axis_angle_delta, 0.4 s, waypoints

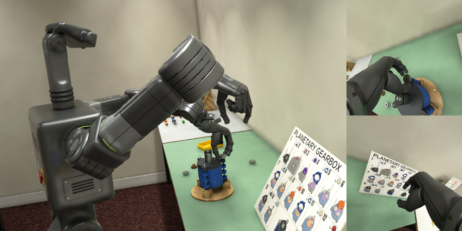R 415 -240 353, 0 0 -100, 70 -71 0, 21, tips 15 22 124, 15 72 126, 6 44 74, -10 40 66, -22 39 59. L 531 36 142, 0 -1 -100, -98 -18 0, 28, tips 15 -25 124, 23 -68 125, 6 -68 125, -10 -40 65, -21 -39 59. Base. Camera -137 -1047 628, 40 88 -24, 89 -44 -12

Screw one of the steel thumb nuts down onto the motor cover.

right position: 0.0 -0.1 -0.1; gripper: 2.1; thumb: 0.0 0.0 0.0; index: 0.0 -0.1 0.0; middle: 0.0 0.0 0.0; ring: 0.0 0.0 0.0; little: 0.0 -0.1 -0.1
left position: 0.0 -0.1 -0.1; rotation: 0.02 0.00 1.00 31.1; gripper: 2.7; thumb: 0.1 -0.1 0.0; index: 0.0 0.0 0.0; middle: 0.0 0.0 0.0; ring: 0.0 0.0 0.0; little: 0.0 0.0 0.0
base: 0.0 0.0 0.0
